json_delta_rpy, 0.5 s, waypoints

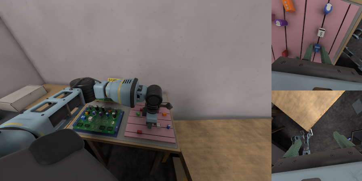R 341 -363 218, 0 0 -100, 0 -100 0, 110. L 494 140 19, 1 0 -100, -91 -41 -1, 27. Base. Head 32 36. Camera 196 46 471, 69 43 -59, 53 -85 0

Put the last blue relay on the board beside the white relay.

{"right": {"position": {"x": 0.1, "y": 0.1, "z": 0.2}}, "left": {"position": {"x": 0.0, "y": -0.1, "z": 5.3}, "grip": 0.07}, "base": {"forward": -0.2, "left": -0.1, "turn_left": 0.0}, "head": {"pan": -0.1, "tilt": 0.0}}
